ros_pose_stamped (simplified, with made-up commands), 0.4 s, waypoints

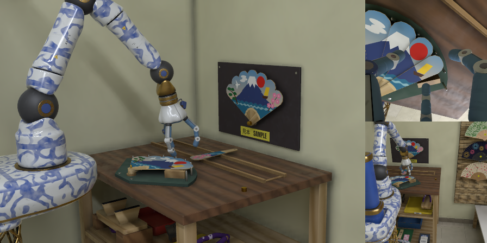R 483 -91 91, 20 -6 -98, -1 -100 5, 82, tips 0 -48 147, 44 25 147, -42 24 147. Base. Camera -391 -1358 473, 56 80 -19, 82 -58 -3
pose: {position: {x: 0.4833, y: -0.0909, z: 0.0909}, orientation: {x: 0.995, y: -0.003, z: 0.100, w: 0.028}}
gripper: {position: 0.0819}
thumb: {thumb_x: 0.0000, thumb_y: -0.0479, thumb_z: 0.1466}
index: {index_x: 0.0436, index_y: 0.0250, index_z: 0.1467}
middle: {middle_x: -0.0423, middle_y: 0.0242, middle_z: 0.1468}
base: {forward: 0.0000, left: 0.0000, turn_left: 0.000}

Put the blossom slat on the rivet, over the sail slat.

pose: {position: {x: 0.5144, y: -0.0695, z: 0.1008}, orientation: {x: 0.925, y: 0.326, z: 0.169, w: 0.095}}
gripper: {position: 0.0808}
thumb: {thumb_x: 0.0000, thumb_y: -0.0476, thumb_z: 0.1467}
index: {index_x: 0.0428, index_y: 0.0247, index_z: 0.1467}
middle: {middle_x: -0.0425, middle_y: 0.0247, middle_z: 0.1468}
base: {forward: -0.0001, left: 0.0000, turn_left: 0.000}
